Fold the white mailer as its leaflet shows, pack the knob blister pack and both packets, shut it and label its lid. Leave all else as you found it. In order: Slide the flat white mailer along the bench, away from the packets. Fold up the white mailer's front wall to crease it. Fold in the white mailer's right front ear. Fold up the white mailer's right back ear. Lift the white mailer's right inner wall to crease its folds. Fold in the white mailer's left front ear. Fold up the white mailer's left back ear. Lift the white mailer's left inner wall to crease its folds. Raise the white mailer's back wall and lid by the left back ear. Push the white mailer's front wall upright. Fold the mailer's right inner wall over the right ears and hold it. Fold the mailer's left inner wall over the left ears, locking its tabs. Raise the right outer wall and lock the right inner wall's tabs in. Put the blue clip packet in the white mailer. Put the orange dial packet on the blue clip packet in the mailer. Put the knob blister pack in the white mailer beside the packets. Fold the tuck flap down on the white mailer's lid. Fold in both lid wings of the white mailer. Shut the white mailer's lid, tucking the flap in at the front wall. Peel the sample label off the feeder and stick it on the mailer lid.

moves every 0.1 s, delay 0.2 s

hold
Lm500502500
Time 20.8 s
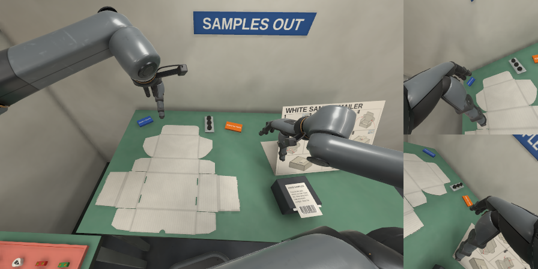C548 R563614345500600500472500596096t517487622i529606624m506607625r482607621e627548252 L465584362500600500528500404096t517513622i529394623m506393625r482393621e400541285 E485548

Lm500519499r501511502
Lm500544486r504542495
Li500501500m500555464r505563468
Lm500541458r504551450
Lm500518470r501523457
hold
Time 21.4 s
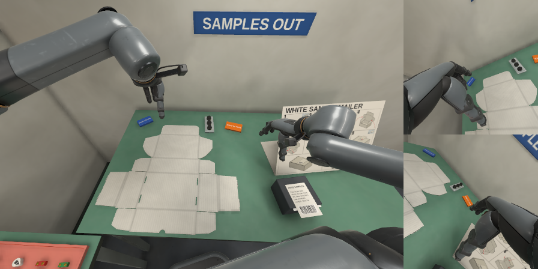C548 R563614345500600500472500596096t517487622i529606624m506607625r482607621e627548252 L465584362500600500528500404073t517513622i529395624m506452592r487457591e400541285 E485548

Lm500501494r500501493
Lm500500495r500499495
Rm500498500
Rm500481499r501490501
Rm500456486r504458495
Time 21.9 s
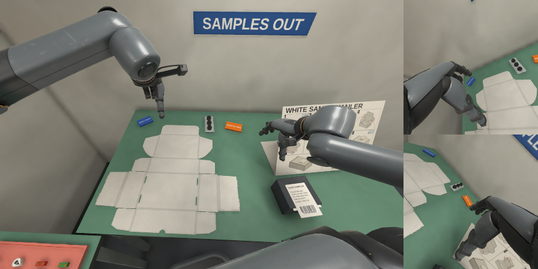C548 R563614345500600500472500596096t517487622i529606624m506607625r482607621e627548252 L465584362500600500528500404071t517513622i529395624m506456575r487460567e400541285 E485548

Ri500499500m500445464r505437468
Rm500459458r503449449
Rm500482470r501478455
Rr500497477
Rm500499494r500500492
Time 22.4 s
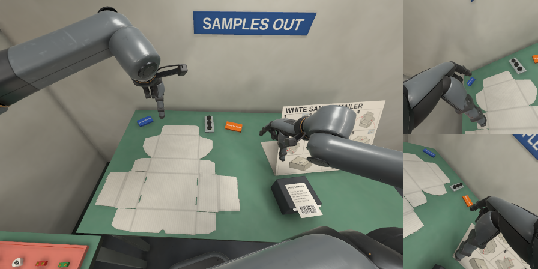C548 R563614345500600500472500596071t517487622i529605624m506544583r487540575e627548252 L465584362500600500528500404071t517513622i529395624m506456575r487460567e400541285 E485548

Rm500500495r500500497
B500500496
B501500486
B503500471
R501500500 L502500500 B504500456
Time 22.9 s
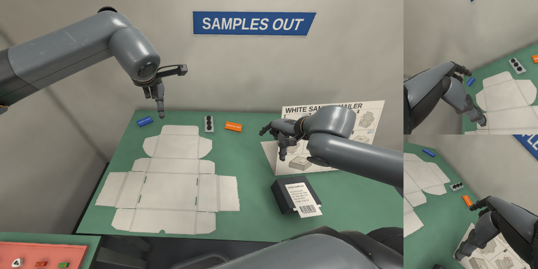C548 R563614345500600500472500596071t517487622i529605624m506544575r487540567e627548252 L465584362500600500528500404071t517513622i529395624m506456575r487460567e400541285 E485548

R502501500 L503500501 B505500445
B506500435
R502500499 B507500429
L501500500 B507500426
B507499425
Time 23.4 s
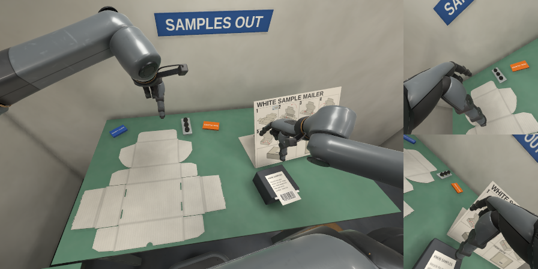C548 R564614344500600500473500596071t517487622i529605624m506544575r487540567e626548251 L465584362500600500528500404071t517513622i529395624m506456575r487460567e400541285 E485548

B507499425
B506499429
B505499437
B504499449
L499499495 B504499460
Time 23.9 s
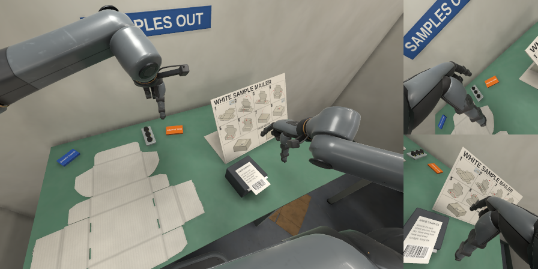C549 R564614342500600500473500596071t517487622i529605624m506544575r487540567e627549245 L466584360500600500528500404071t517513622i529395624m506456575r487460567e401541281 E485548

R497500500 B503500475
R497501502 L496503501 B501500490
R498501500 L498501499 B495500502
R500500497 B483499510
B469499517
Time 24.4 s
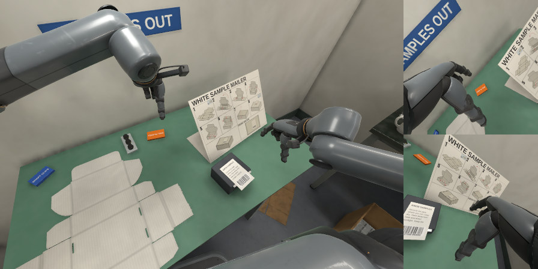C549 R564614342500600500473500596071t517487622i529605624m506544575r487540567e628549245 L466584359500600499528500404071t517513622i529395624m506456575r487460567e401540280 E485548

B456499521
L500498493 B447499524
R501499496 B441498529
B439498532
B439498531
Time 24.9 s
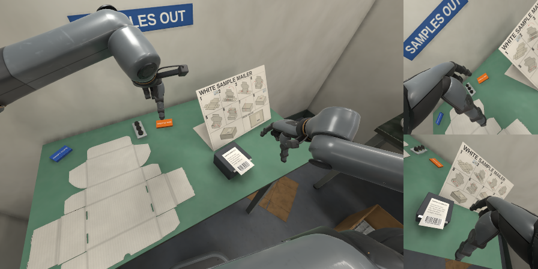C548 R564614342500600500473500596071t517487622i529605624m506544575r487540567e628549247 L465584360500600500528500404071t517513622i529395624m506456575r487460567e400541282 E485548

L500500499 B445498527
B452499524
B462499517
R502502501 L502502502 B474500510
B489500506
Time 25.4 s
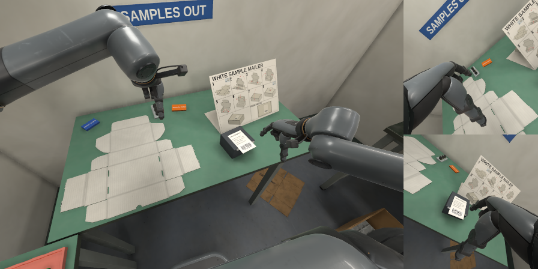C548 R564613343500600500473500596071t517487622i529605624m506544575r487540567e628549248 L465583360500600500528500404071t517513622i529395624m506456575r487460567e400541282 E485548

hold
hold
hold
R500500497 L501500497
hold
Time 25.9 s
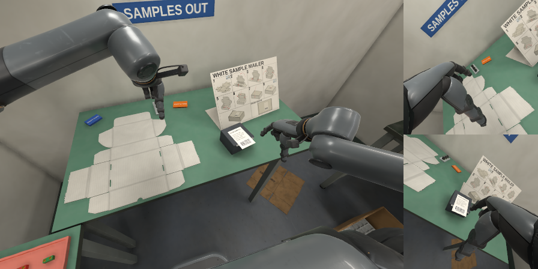C549 R564614342500600500473500596071t517487622i529605624m506544575r487540567e628549245 L465584359500600500528500404071t517513622i529395624m506456575r487460567e400541280 E485548

hold
hold
hold
E507501
E528503
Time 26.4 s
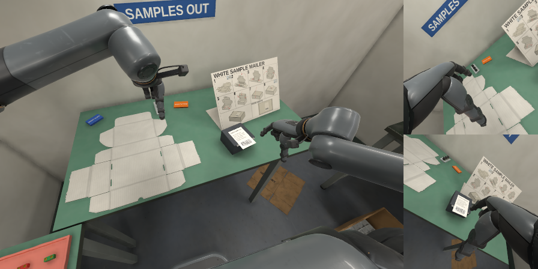C549 R564614342500600500473500596071t517487622i529605624m506544575r487540567e628549246 L465584360500600500528500404071t517513622i529395624m506456575r487460567e400541281 E485548

E554505
R501500498 E570507
E564506
hold
hold
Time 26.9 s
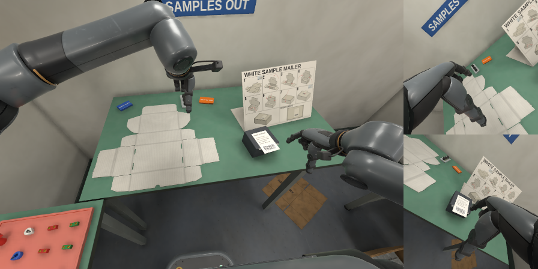C550 R589613324500600500497500600071t517487622i529605624m506544575r487540567e627548215 L498583365500600500503500400071t517513622i529395624m506456575r487460567e415540306 E499550

hold
hold
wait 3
Rt500504501i499491501 Lt500496501i499509501
Rt500510502i499485502 Lt500490502
Rt500510501i499485497 Lt500493502i499511502m500500499r500500499
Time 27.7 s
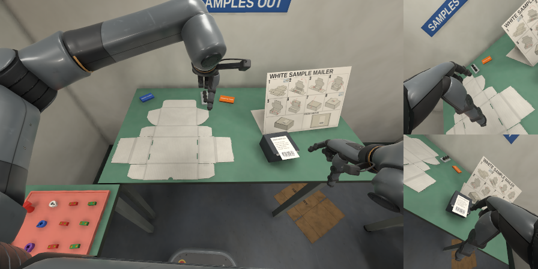C550 R594613318500600500504500600070t517487622i529604624m506544575r487540567e625548207 L506583365500600500497500400070t517513622i529396624m506456575r487460567e420540311 E503550

Rt500511500i499487491 Lt500498501i500502501m500499500r500500499
Rt500511495i499488485 Lt500498500m500500501r500500501
Rt500513488i500494491 Lm500500501r500500501
Rt500512485i500497493
Rt500510496i500496499m500500499
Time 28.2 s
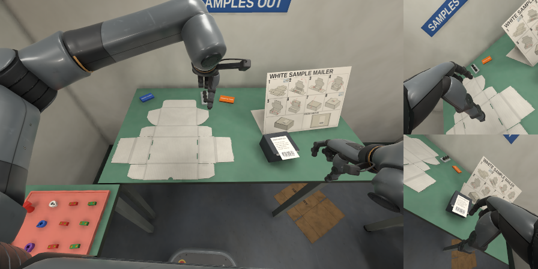C550 R594613318500600500504500600040t517505621i527579613m506544575r487540567e625548207 L506583365500600500497500400057t517504624i528405626m506456575r487460567e420540311 E503550

Rt500497502i500500499m500500499
Rt500500498i500500499m500500501
Rt501508496i500492497m500500499r500500498
Rt500499498i500500499m500500501r500501500
Rt500499497r500500501
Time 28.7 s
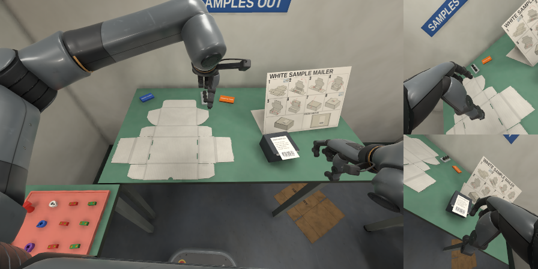C550 R594613318500600500504500600030t517514612i527577609m506544575r487540567e625548207 L506583365500600500497500400056t517503624i528405626m506456575r487460567e420540311 E503550

Rm500500501r500500501
hold
hold
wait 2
L500501497
hold
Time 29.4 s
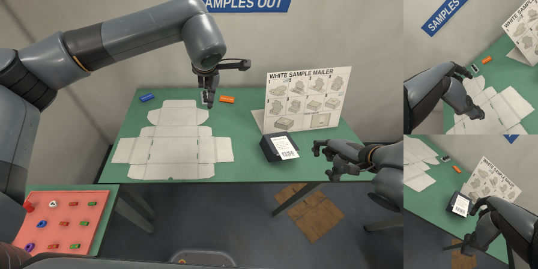C550 R594613318500600500504500600029t518515608i527577609m506544575r487540567e625548207 L506583365500600500497500400056t517503624i528405626m506456575r487460567e420540311 E503550

hold
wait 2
L503502497499500499500
L507504494497501496500
L513507490495502492500
L518509486493502488500e500511501
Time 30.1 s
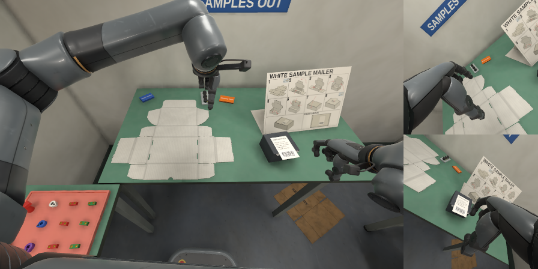C550 R594613318500600500504500600029t518515608i527577609m506544575r487540567e625548207 L508584364502600498496498400056t517503624i528405626m506456575r487460567e420541311 E503550

L523511483490501485500e501510501
L528510479488501481500e500516501
L532508476485501477500e500520501
L536503473482499474500e498521500
L536497474480497471500e499526499
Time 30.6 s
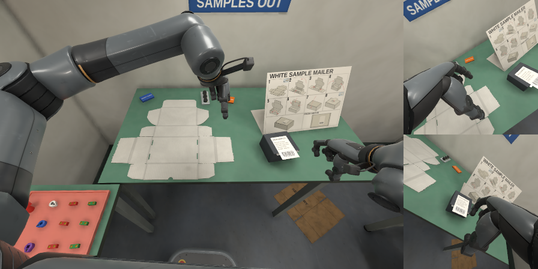C550 R594613318500600500504500600029t518515608i527578609m506544575r487540567e625549207 L520589355528594481491483402056t517503624i528405626m506456575r487460567e419546311 E503550

L537489475477495467500e499529498
L535481480473491464500e497530496
L530473488470488462500e498531495
L523466499467484460500e498534493
L513462513463480459500e498535491
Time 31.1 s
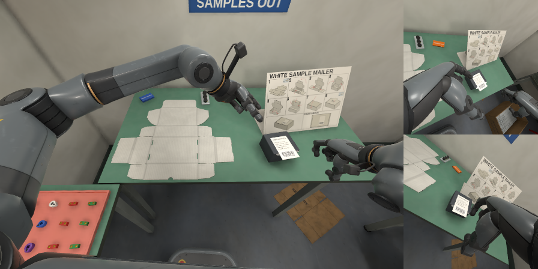C550 R594613318500600500504500600029t518515608i527578609m506544575r487540567e625548207 L543579342580540455479448417056t517503624i528405626m506456575r487460567e417560310 E503550

L501460527459477458500e498536489
L488459539455474458500e498536487
L474461547452472457500e498534486
L460465551448472455500
L449474550445474452500
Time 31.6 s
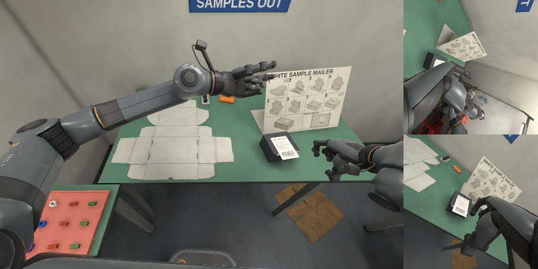C550 R594613318500600500504500600029t518515608i527578609m506544575r487540567e625548207 L542555360586449502455422456056t517503624i528405626m506456575r487460567e414576304 E503550

L440487547444476450500
L434504543443477449500e499526484
L432522536444477448500e499524484
L434538525446477449500e500523484
L438551513447476449500e500521484
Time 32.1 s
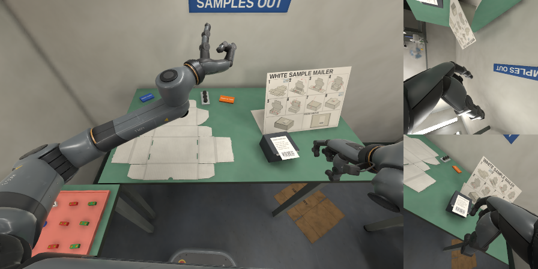C550 R594613318500600500504500600029t518515608i527578609m506544575r487540567e625548207 L507552388509455589407465491056t517503624i528405626m506456575r487460567e411588295 E503550

L443560502449474452500e500519484
L445568494451472459500e501517485
L447571491454473470500e503515488
L453566492459480484500e505512492
L460559493465490494500e507509496
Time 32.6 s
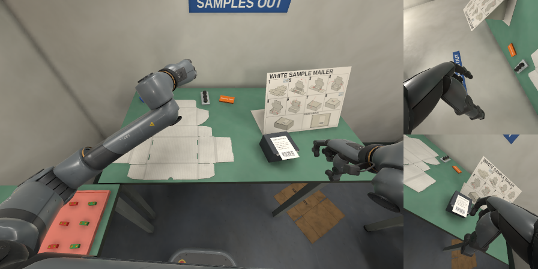C550 R594613318500600500504500600029t518515608i527578609m506544575r487540567e625548207 L474587390465554577415517449056t517503624i528405626m506456575r487460567e409598285 E503550

L466552493469499498500e508507498
L473546491473505499500e508506500
L479540488476509497500e508505501
L485534485480511495500e508504501
L489529484483511494500e507504501
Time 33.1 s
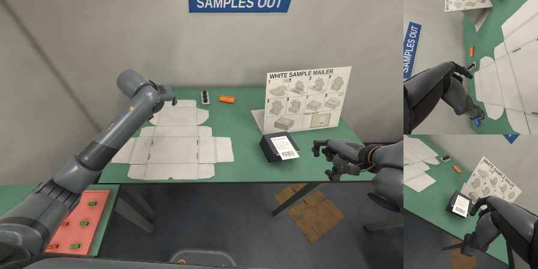C550 R594613318500600500504500600029t518515608i527578609m506544575r487540567e625548207 L457616384468588535417492446056t517503624i528405626m506456575r487460567e412603282 E503550

L493524484485511493500e507503502
L496518484488511492500e506502503
L499514485490511491500e506501503
L500511487493509492500e506501503
L500508489495507493500e505500504
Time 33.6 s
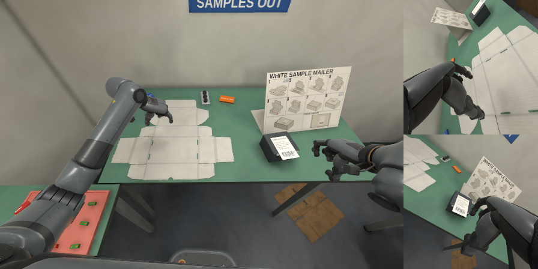C550 R594613318500600500504500600029t518515608i527578609m506544575r487540567e625548207 L454628375487598516406493467056t517503624i528405626m506456575r487460567e414605280 E503550

L500506491496506495500e504499504
L500504493497504496500
L501502496
L501501498500501499500
hold
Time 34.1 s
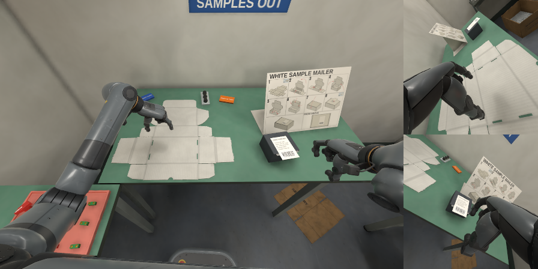C550 R594613318500600500504500600029t518515608i527578609m506544575r487540567e625548207 L454631371497599510403499476056t517503624i528405626m506456575r487460567e414606279 E503550

L500500499500500500500
hold
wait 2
R502501499500502501500
R503502499501503501500e503504507
R504504499501504502500e502512506
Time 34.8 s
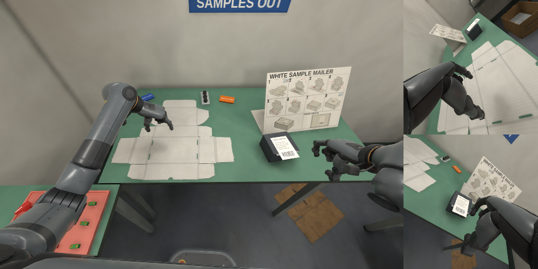C550 R595613318499600500505500600029t518515608i527578609m506544575r487540567e625548207 L454631371497599510403500477056t517503624i528405626m506456575r487460567e414606279 E503550

R504505500501506503500e502515507
R504506501501507504500e502517507
R502507502501507505500e502519508
R499509504501508506500e501526510
R495511506501508508500e500531512
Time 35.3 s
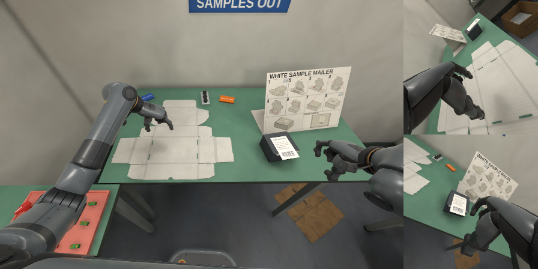C550 R596615319493600502516499599029t518515608i527578609m506544575r487540567e624558205 L454631372497599510403500477056t517503624i528405626m506456575r487460567e414606279 E503550

R488513508501508509500e499533516
R481514511501507510500e497538520
R472514515501505511500e495541526
R463513517500503511500e493543532
R454511519500502511500e491543538
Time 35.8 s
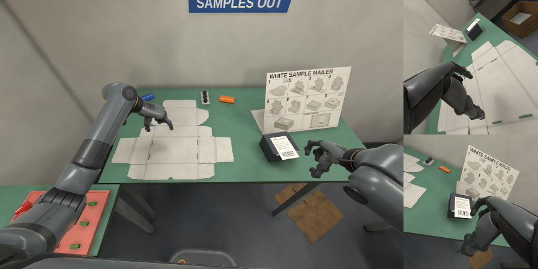C550 R587622325477597505529502596029t518515608i527578609m506544575r487540567e621578211 L454631372497599510403499477056t517503624i528405626m506456575r487460567e414606279 E503550

R445508521500500511500e487542543
R438504521500497510500e483540548
R432500519499494507500e480536553
R428497515499492504500e477531557
R427494510500491501500e475524558
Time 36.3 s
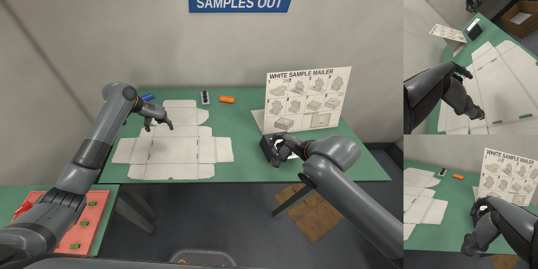C550 R556625336460592503526509596029t518515608i527578609m506544575r487540567e613599231 L454631371497599510403499477056t517503624i528405626m506456575r487460567e414606279 E503550

R428492505500490497500e472519558
R431490501501490494500
R436489497503489491500
R441489492504489489500
R448488489506490488500
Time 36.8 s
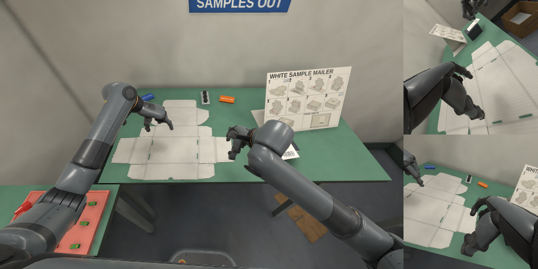C550 R519621339468595497509506599029t518515608i527578609m506544575r487540567e599608260 L454631371497599510403499477056t517503624i528405626m506456575r487460567e414606279 E503550

R454487487507491488500e472493542
R461487486507492489500e475490538
R468489487507493490500e477490531
R474490488507494491500e479490525
R480492489506496493500e483491519
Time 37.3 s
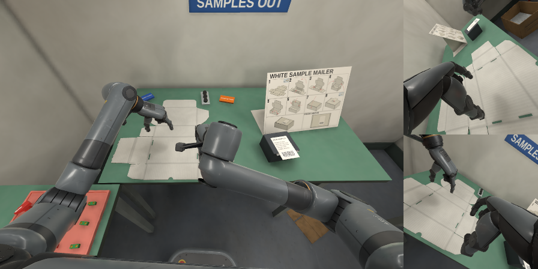C550 R496614333489599506493494600029t518515608i527578609m506544575r487540567e584605281 L454631371497599510403499477056t517503624i528405626m506456575r487460567e414606279 E503550

R486494491505497494500e487493514
R491496493504498496500e491495510
R495498495502499498500e496497505
hold
hold
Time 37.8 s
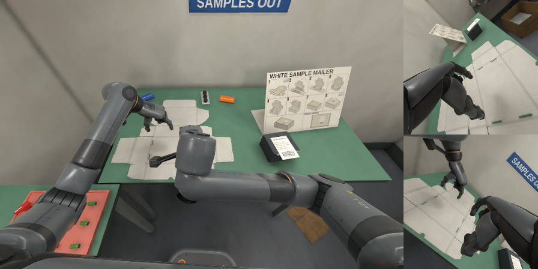C550 R489611329498599514487486598029t518515608i527578609m506544575r487540567e577601287 L454631371497599510403500477056t517503624i528405626m506456575r487460567e414606279 E503550

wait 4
R501501498
hold
hold
R502503501500499500500 L499501499500499500500i500498500
R511512512498498500500 L489506501499493500500t500494500i500504500
R521522524496497499500 L479512503497486501500t500491496i499510494
